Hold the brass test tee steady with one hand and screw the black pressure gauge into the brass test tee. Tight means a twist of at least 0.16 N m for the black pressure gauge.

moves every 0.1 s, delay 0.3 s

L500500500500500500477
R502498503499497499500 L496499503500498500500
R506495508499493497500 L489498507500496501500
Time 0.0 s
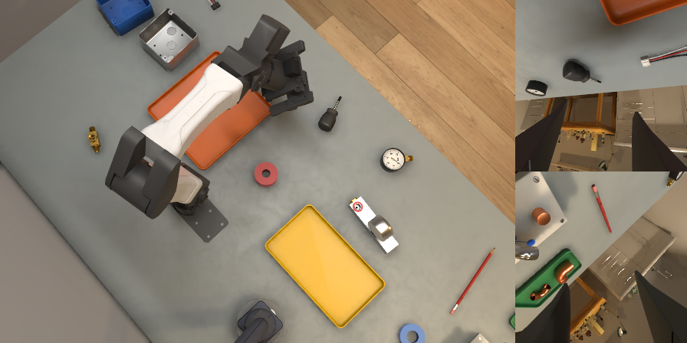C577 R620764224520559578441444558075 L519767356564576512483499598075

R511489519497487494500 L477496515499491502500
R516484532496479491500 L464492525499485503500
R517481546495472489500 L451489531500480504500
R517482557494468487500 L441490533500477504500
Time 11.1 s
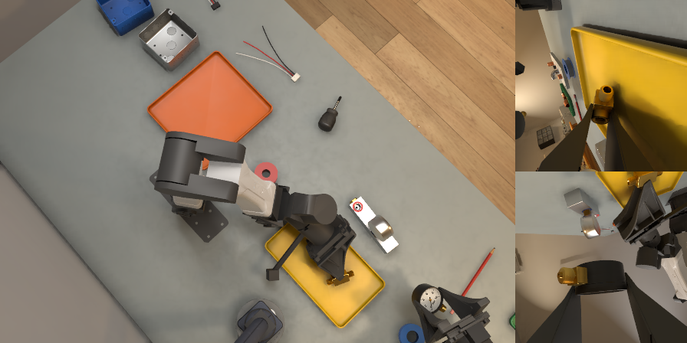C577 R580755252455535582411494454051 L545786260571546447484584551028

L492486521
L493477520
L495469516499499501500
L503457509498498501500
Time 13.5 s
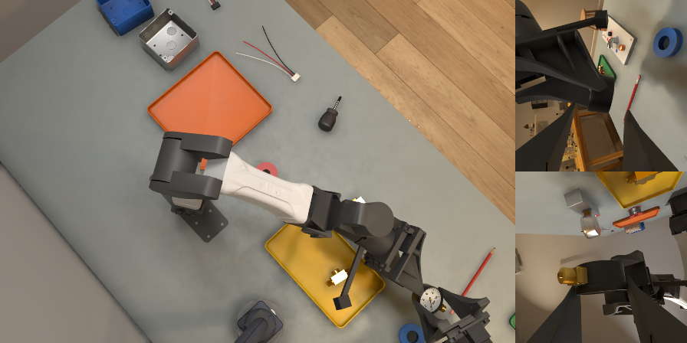C577 R580755252455535582411494454051 L575752253582536456471593522056

L509501495
L506499496
hold
hold
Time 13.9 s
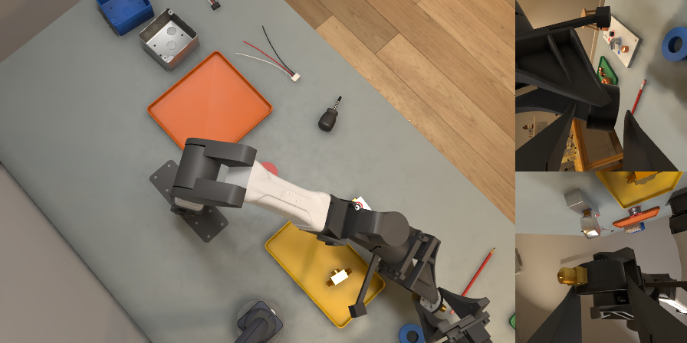C577 R580755252455535582411494455051 L581754250583536456471593522056

L503498498499500500462
hold
hold
hold
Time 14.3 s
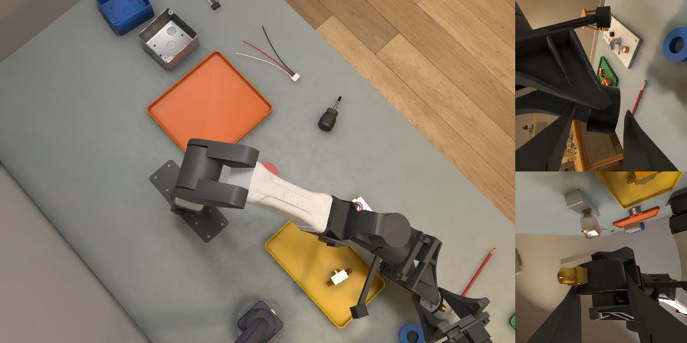C577 R580755252455535582411494454051 L582754250583536456471593522056

hold
hold
R498497501502499500524
hold
hold
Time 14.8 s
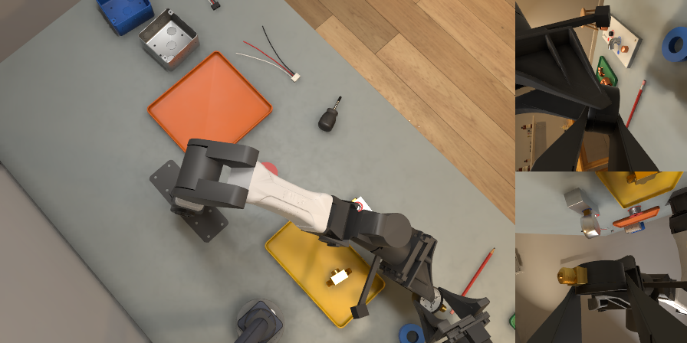C577 R580755252455535582411494454051 L582754250582536456471593522026

hold
L501496499
L497495501
L489492504
L479486509
L472480518500500499500
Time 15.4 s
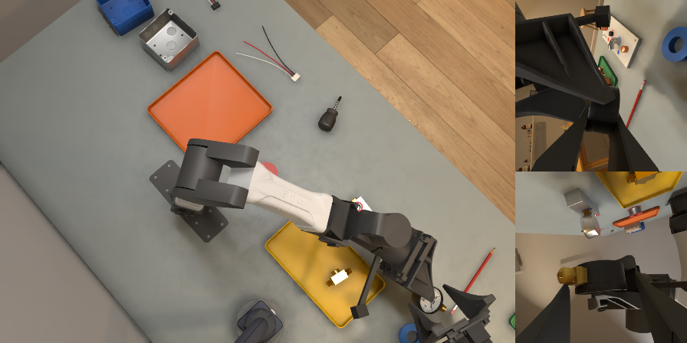C577 R580755252455535582411494454075 L582754250582536457471593522026

L469476527501499499500
R499501502498500499500 L465480536502500503500
R495503503494498499500 L465486543502500506500
R488506506487496498500 L463492550503498510500
